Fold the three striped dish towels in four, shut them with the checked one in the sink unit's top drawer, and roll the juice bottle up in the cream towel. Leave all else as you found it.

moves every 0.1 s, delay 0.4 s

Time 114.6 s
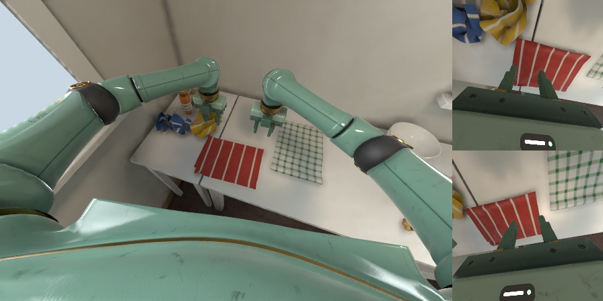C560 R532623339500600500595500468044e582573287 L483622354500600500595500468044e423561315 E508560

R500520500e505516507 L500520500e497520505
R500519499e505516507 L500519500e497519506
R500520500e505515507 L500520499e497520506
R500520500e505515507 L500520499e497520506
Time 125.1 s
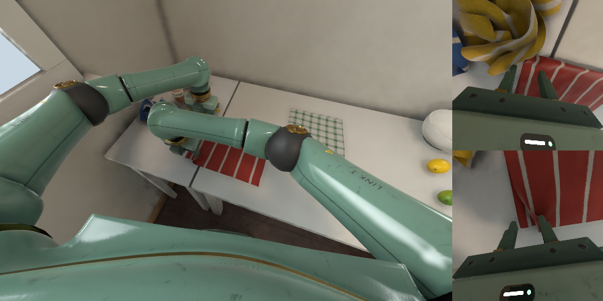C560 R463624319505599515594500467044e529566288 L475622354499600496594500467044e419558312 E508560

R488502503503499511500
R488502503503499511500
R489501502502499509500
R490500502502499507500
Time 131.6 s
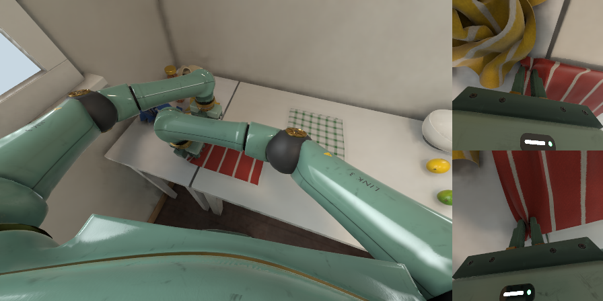C560 R466630319507599512592498461013e529568288 L479630352499600496593499463013e422563311 E508560

hold
hold
R505496498 L505495498
R509489497 L509489497
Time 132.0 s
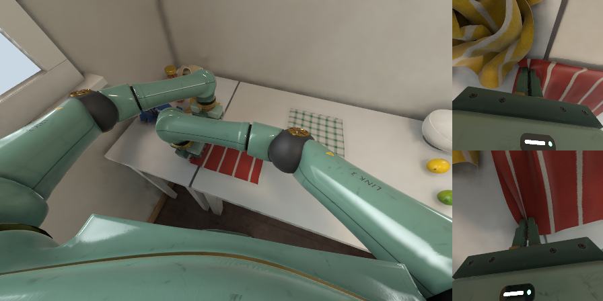C560 R467630319507599513592498461005e531568288 L480630352499600497593500463004e423563311 E508560

R510484497500500500495 L511484497500501499495
R509483496 L511483496
R508484496 L510483496500500500500
R509486497 L509485496
R505490498 L506491498
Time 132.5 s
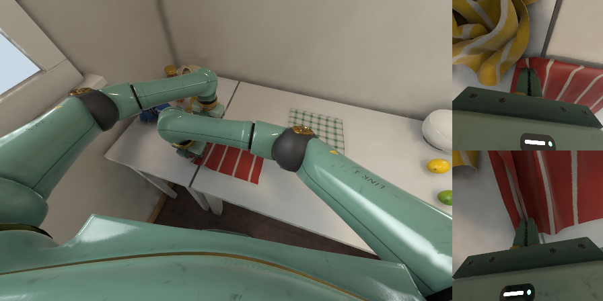C560 R469628318507599513592498461004e534567289 L481628351499600496593499462003e423562312 E508560

R502496499
hold
hold
R496505500500500501500 L494505501
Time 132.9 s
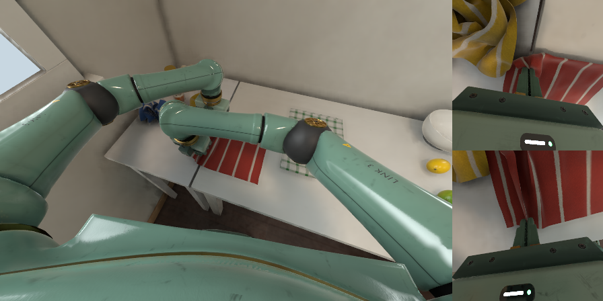C560 R472621317507599513592498461003e539564292 L486621349499600496593499462002e425558313 E508560

R491510502500500502500 L489510503
R489513503501500503500 L486513504
R490512503501500503500 L486513505
R490512502501500503500 L486512504
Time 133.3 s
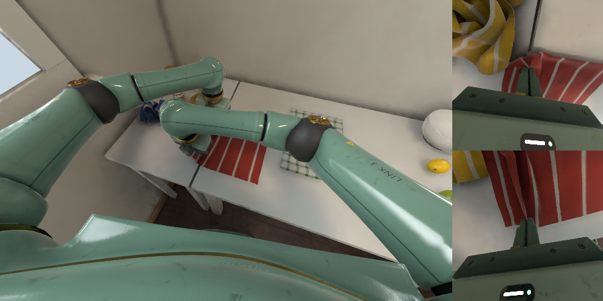C560 R473620317508599512592498461003e539564292 L486620349500600496593499462002e425558313 E508560

R490511503502500503513 L488511504500500500514
R494507502 L492507502
hold
R500500499500500501500
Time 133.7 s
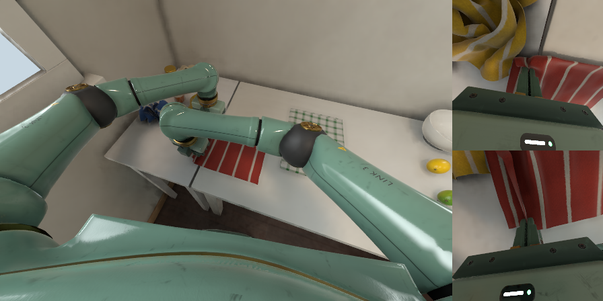C560 R469625318504599513592501461003e536567290 L481625351500600496593499462002e422560312 E508560

R499499499500500502500
R493499502502499506500 L499498500
R486499504505499510500 L498497501
R483500504506499512500 L497496501
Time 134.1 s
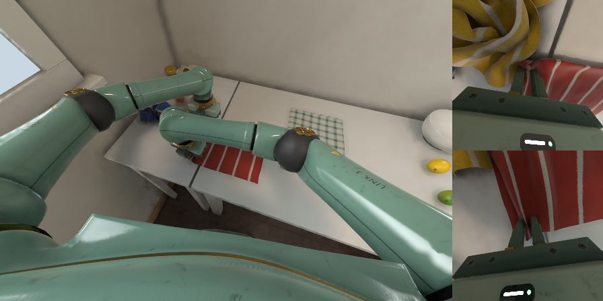C560 R466628319502599514592504461016e534568289 L477628352500600496593499462016e421562311 E508560

R484497503505499512500 L497494500
R488485502503499509500 L498484500
R494471501502500505500 L500472500
R497464500501500503500 L500466499
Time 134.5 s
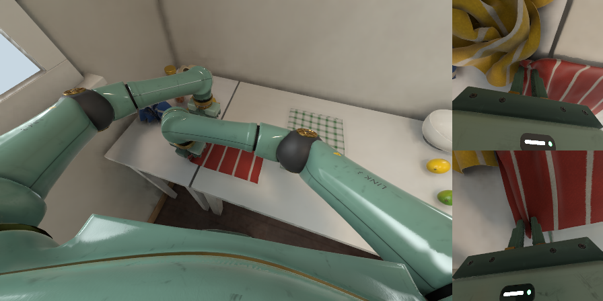C560 R463628320494598517591513462016e536570289 L477628352500600496593499462016e420562311 E508560

R497466499501500502500 L500468499
R498479499 L500481500
L500493500
hold
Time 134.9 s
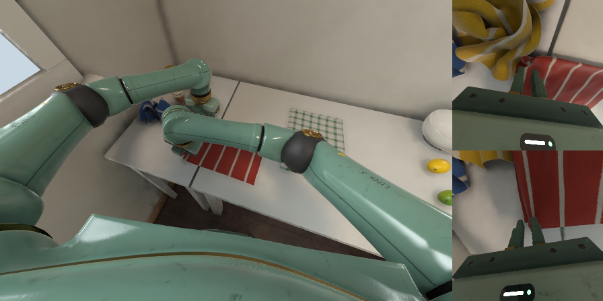C560 R458624321481596522589526463016e539570289 L476623352500600496593499462016e419558312 E508560

hold
R518499493499500498505 L517499494500500500505
R536499487499500496510 L533499488500500500510
R546500485499499495500 L541499485
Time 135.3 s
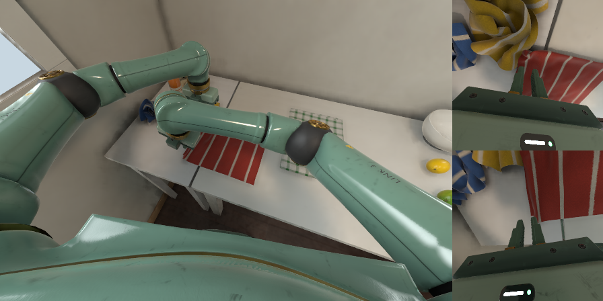C560 R458613321479595523589528464016e539566291 L476612353500600496593499462016e417553313 E508560

R545500484498499494505 L540499485500499500505
R544500484498500494500 L539500486
R545500484498500494505 L539500486500500500505
R545500484498500494500 L539499486
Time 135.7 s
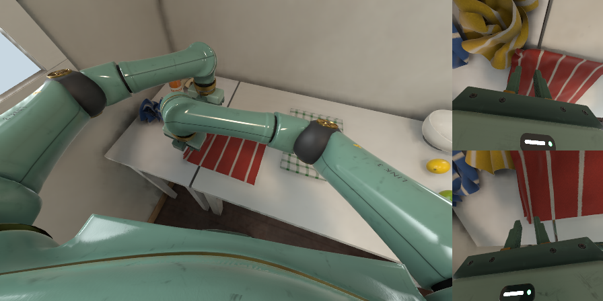C560 R465612318482596523589526464026e546566292 L483612350500600496593499462026e422553314 E508560

R544500484498500494505 L539499486501499500504
R544500484498500494500 L539500486
R545500484498500494505 L539499486500500500505
R545499484498500494500 L539499486
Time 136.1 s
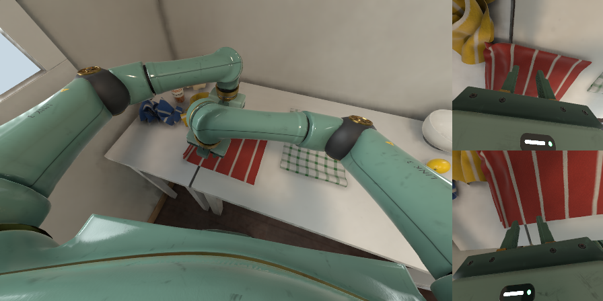C560 R484612311489597521591518464036e562565293 L500613344499600496593499463036e435553315 E508560

R545500484498500493505e533492492 L539499485501500500505
R545500484498500494500e533493489 L538499486
R542500485498500494500e532493488 L536499487
R527500490 L523499491
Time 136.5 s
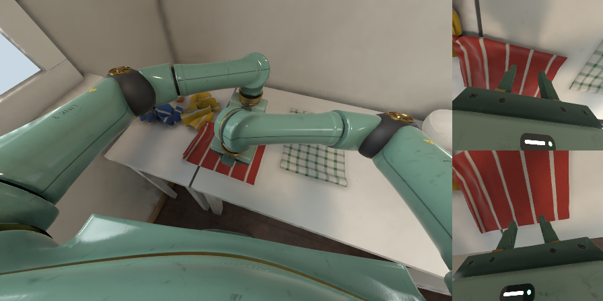C560 R500613305495598519592512464046e577561292 L515613339499600496593500464045e450553314 E508560

hold
R500499499 L499500500
R500499500
R500502499500500500503 L501502501500500500503
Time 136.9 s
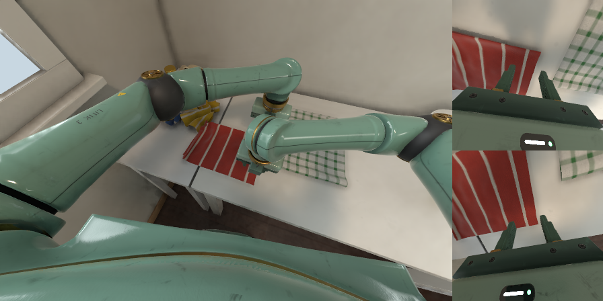C560 R521612298504598517593502464051e591558287 L533612332498600496593500464050e466552310 E508560

R495513500500500503500 L499512505501499503500
R488525501500499506503 L498524509502499506503
R486532502501499507500 L498531510503499507500
R487531501501499508500 L498530510503499506500
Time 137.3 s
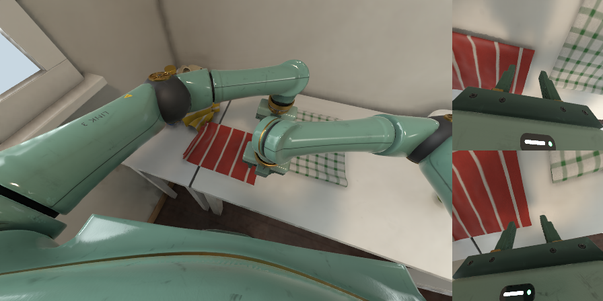C560 R523612297505599516593501464051e593557286 L535612331499600496593500464050e468552309 E508560

R492522500 L498522506502500504500
R497514500 L499513502
R499511499 L500510500501500500500
R500509499 L500509500
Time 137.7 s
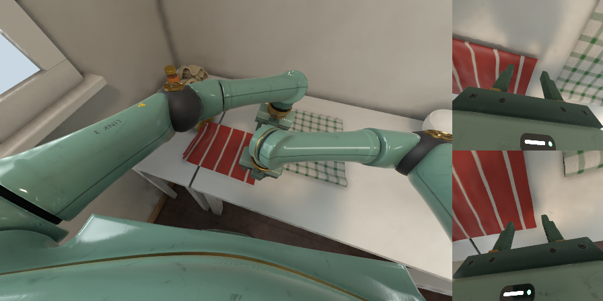C560 R520620298500599516593506464056e592567283 L535620334493600498593506465056e475555304 E508560

R500506499
hold
hold
R500505499499501499500 L500504500499500498500
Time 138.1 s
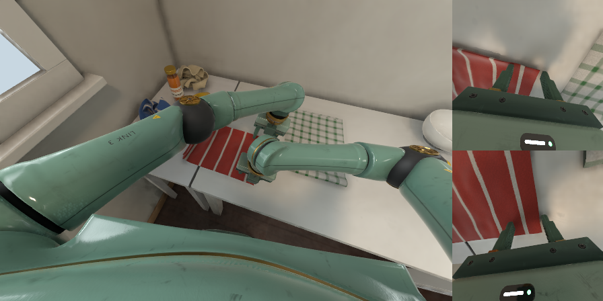C560 R517629298494598517593511465056e592573280 L534629336488599500593511465056e480558300 E508560

R500505499498501497500 L500504500498500496500
R500505499498500496500 L499504500498499495500
R500504499498500496500 L500503500498499496500
L500502500
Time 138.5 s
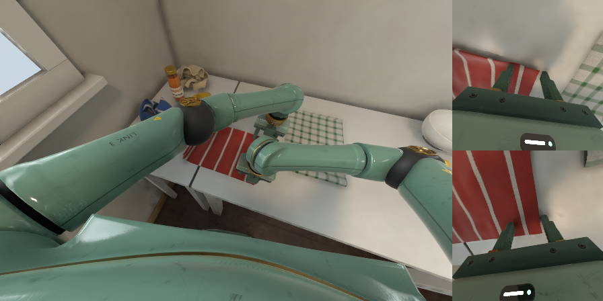C560 R517629298495598517593510465056e592573280 L534630337489599500593511465055e480559300 E508560

hold
hold
hold
R501503499500500500500 L500502500501500501500
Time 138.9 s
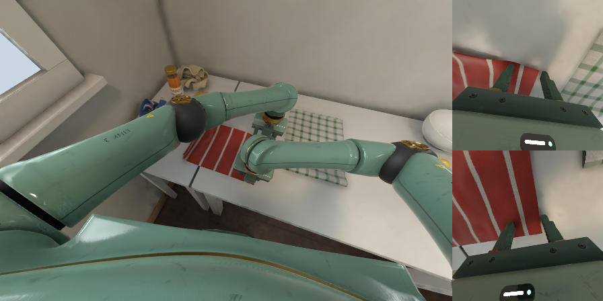C560 R517630298502599514593504465056e588572283 L534630336496600497594503465055e475560303 E508560

R500504499500500501490 L500503500501500502491
R498504500500500501500 L498503501
R496504501500500501491 L494503502500500502487
R494504502 L492503503501500502500
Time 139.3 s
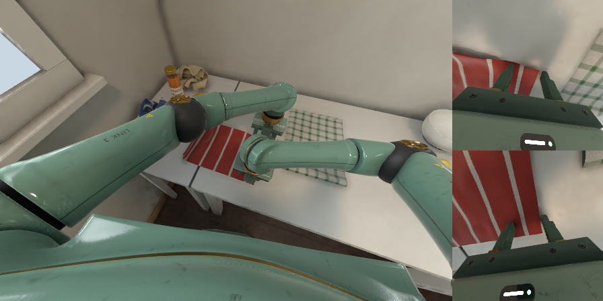C560 R517630298501599514593504464056e588572283 L534630336496600497594503465055e475560303 E508560

R494504502500500501490 L491503503501499503490
R493504502501500502500 L490503503
R495504502501500502493 L490503503501500504490
R495504502501500502500 L490503503501500504500
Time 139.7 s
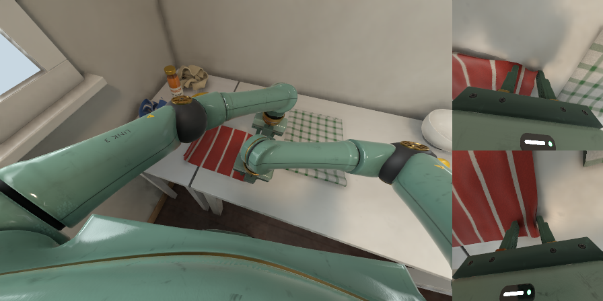C560 R516630298499599515593506464037e588572282 L534630337495600498594504465038e475560303 E508560

R495504502500500502492 L491503503501500504492
R493504503500500502500 L491503503
R494504502500500501493 L491503503500500503493
R493504502501500501493 L490503504500499502493
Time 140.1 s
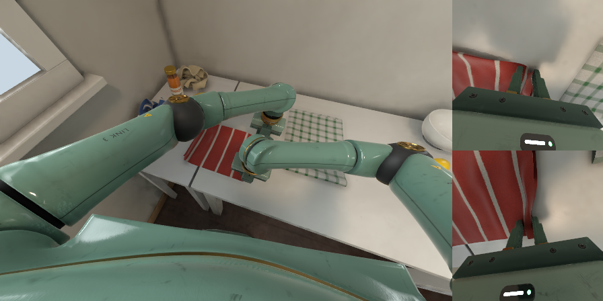C560 R514630299497599516593509465021e587573282 L532630337493600499594506465021e474560303 E508560

R493504502500500500495 L490503503
R495504501500500500495 L491503503
R498504500500500500495
hold
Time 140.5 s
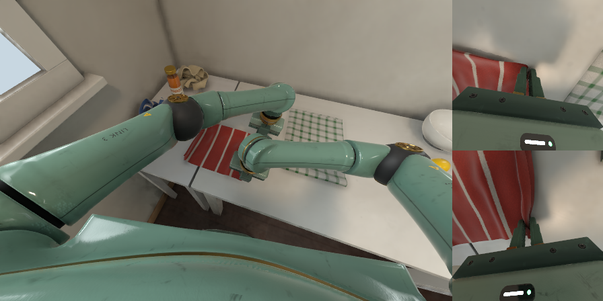C560 R512630300495599516593511465011e587573282 L530630338490600500593509465007e474560304 E508560

L497502501
R500503500
hold
hold
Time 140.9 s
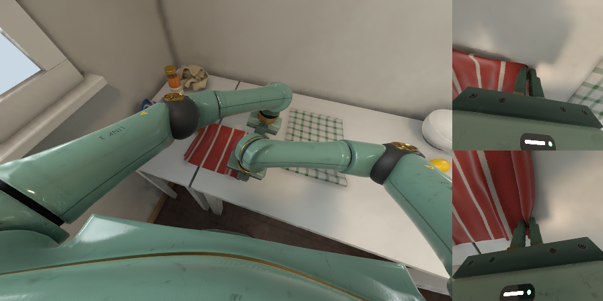C560 R510630301494598517593511465010e586574283 L528630338490600500593509465007e472560305 E508560

R503498498501500500500 L501497499501500502500
R507493497502500501500 L505492497501500503500
R509490496503500501500 L510489495501500503495
R510489495503500501500 L512489494
R513492494 L513491494500500501500
R514496494 L514495494
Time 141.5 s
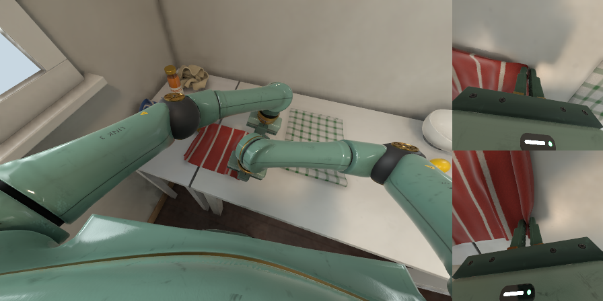C560 R511629300494598517593512465004e586574282 L528630338489599500593510466006e472560304 E508560

R516498493e516501489 L515497493
R516499492 L510499494
R510499495
R503500498 L500500499
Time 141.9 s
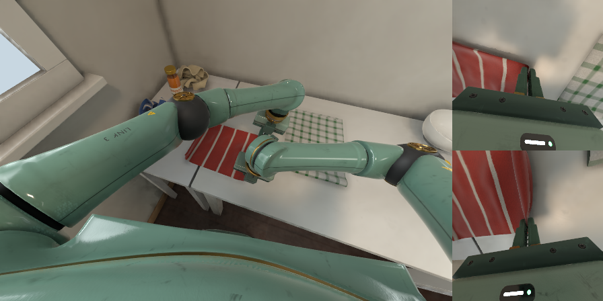C560 R516625298493598521593514466004e592572281 L533626336486599501593513466005e478557301 E508560

hold
hold
hold
hold
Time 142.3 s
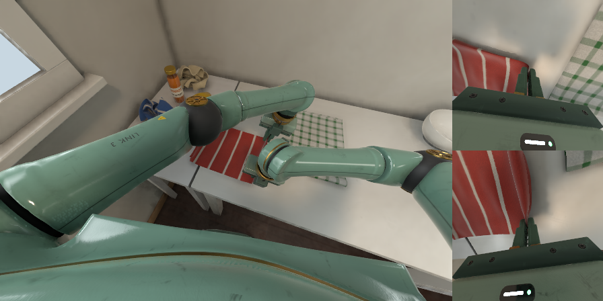C560 R521625296493598521593514466004e597572277 L537625334486599501593514465005e484556298 E508560

hold
R494493502499501499500 L495493502500501498500
R489486504 L490487503499501497500
R486483505499501498500 L486484504499501496500
R487484505498501498500 L486484504499501496500
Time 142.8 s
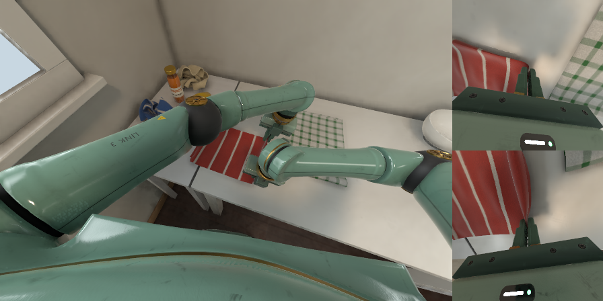C560 R521625295493598521593514465004e598572276 L537625334486599501593514465005e484556298 E508560

R487485505498501498500 L486484504498501496500
R486486505499501498500 L486486504498501496500
R484487506499501497500 L485487505498501495500
R483489506499500497500 L484489506498500495500
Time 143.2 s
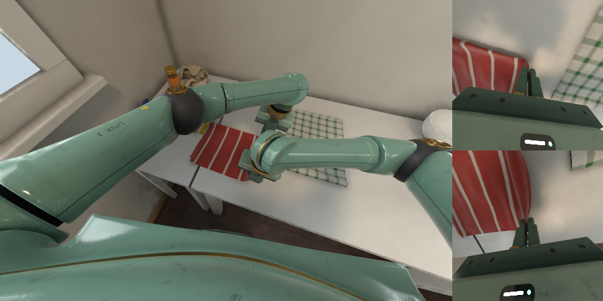C560 R517620297495598519593512464004e593568281 L533620335490600501593509464005e475556304 E508560

R481490506499500497500 L482490506497500494500
R481491506499500497500 L482491506497500494500
R481491507499500497500 L482492506498500494500
R482492507499500497500 L482492506498500494500
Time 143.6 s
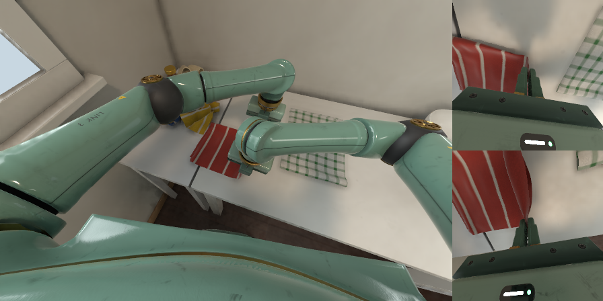C560 R511614300499599517593507463004e585563288 L527614338497600498593502462005e463554310 E508560

R482493507499500497500 L482494506498500494500
R481495506499500497500e475495506 L482496506498500494500
R481500506499501497500e475499504 L482501506498500495500
R482504506499501497500e475501502 L482505506498500495500
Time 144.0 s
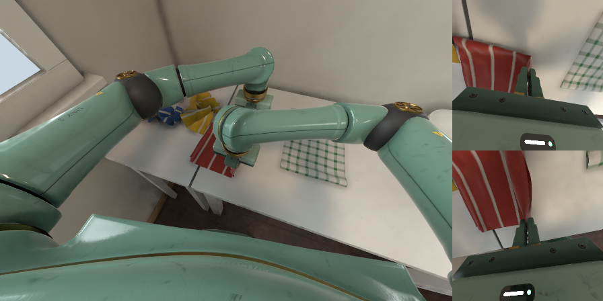C560 R504611302503599515593503463004e575557294 L520611340505600495593494463005e451554314 E508560

R482507507499500497500e475503500 L483508506498500494500
R482509506499500497500e475505499 L483509506498499494500
R482510506500500497500 L482510506498500494500
R482510506500500497500 L483510506498500494500
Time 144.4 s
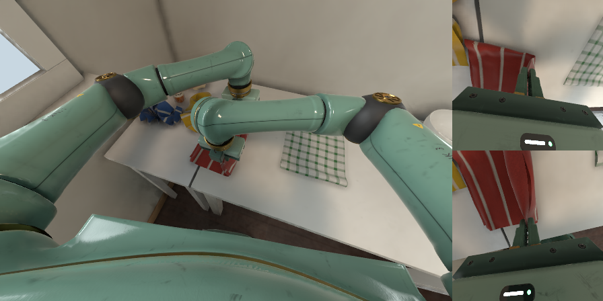C560 R496609305508599513592498462004e564554297 L512609343513599493592485463005e441556315 E508560

R483510506499500497500 L484510506498500495500
R484511505499500497500 L484511506498500495500
R486511505500500498500 L486511505499500495500
R487511504500500498500 L487512504499499496500
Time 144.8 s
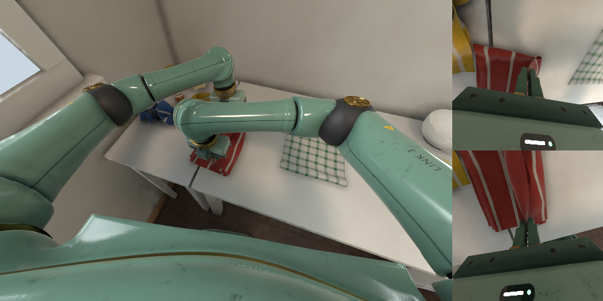C560 R487614309514598512592492462004e553556297 L504614347523597489590475464005e432560313 E508560

R489511504 L489512503499499497500
R490512503500500499500 L490512503499500497500
R490512503500500498500 L491511503499500497500
R490512503500500498500 L490512503499500497500
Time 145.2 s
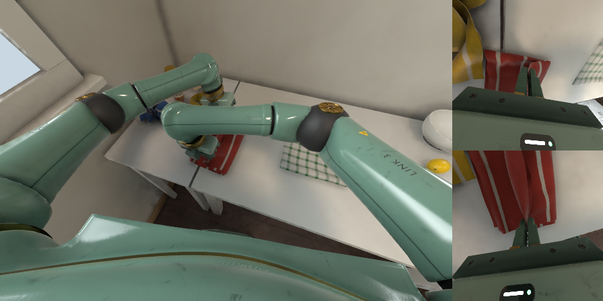C560 R481618311518598510591487462004e543558295 L498618349529595487588468464005e426565311 E508560

R490512503500500499500 L490512503499500497500
R491511503500500499500 L491511503499500497500
R494506502500500499500 L495506502500500498500
hold
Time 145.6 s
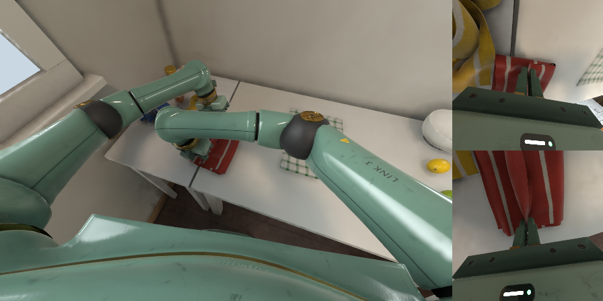C560 R476624313521597509591484462004e536561292 L493624351534593485586463466005e423568309 E508560

L500500499
hold
hold
hold
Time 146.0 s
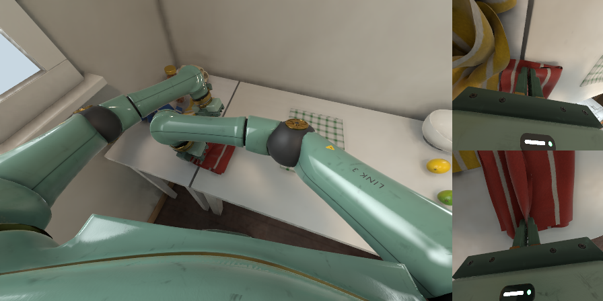C560 R473628314523597508591482462004e529563289 L490628352537591484585459466005e421570307 E508560

R497500501501500503511 L498499501502500506510
R494499502502500507525 L495499501504500513521
R493499501503499508500 L495499501505500516500
R493499501503499508515 L495499501506501517512
R493499502503499508500 L494498502506501517500
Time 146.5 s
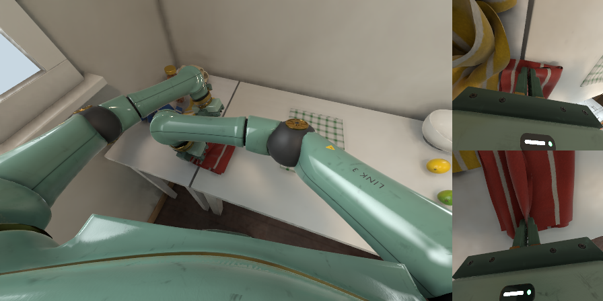C560 R473628314523597509591482462004e529563289 L490628352537591484585460466005e421570307 E508560

R494498502502499508500 L495498502505500515500
R497498501 L497498501503500509500
hold
R499500500501500500500
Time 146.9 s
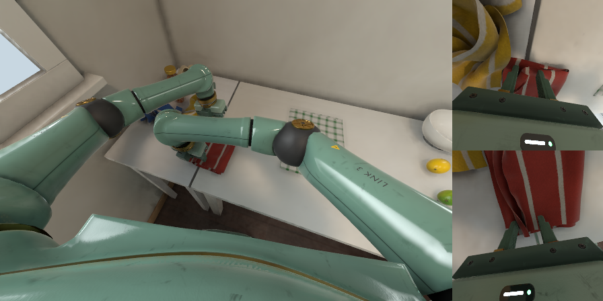C560 R470627315512598512592493462044e533564290 L488628353517598491591481463037e425566310 E508560

hold
hold
R500499499
hold
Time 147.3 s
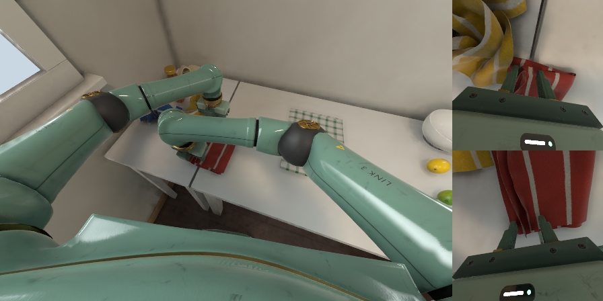C560 R468627316505599514593501463044e536565291 L486627353503600496593496463037e428564312 E508560

R498499500501500503500 L497499500501500504500
R494499502503499508500 L493499502504500511500
R492499503504499512500 L491498503506500517500
R491499503504499514500 L491497504506501518500
R490499504503499512500 L490497504505501515500
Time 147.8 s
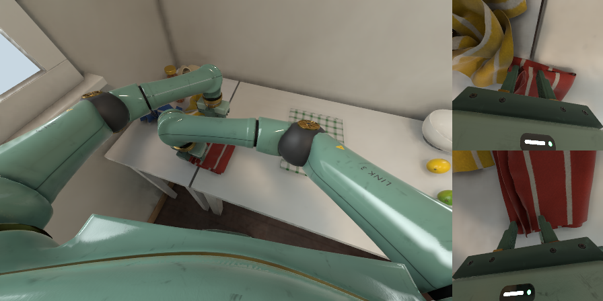C560 R468627316505599515593501463044e536565291 L486627353503600496593496462037e428564312 E508560

R488499504503499508500 L488498504503500510500
R487499504502500506500 L487499504502500506500
R487499504502500505500 L488499503502500504500
R487499504502499505500 L489499503502500504500
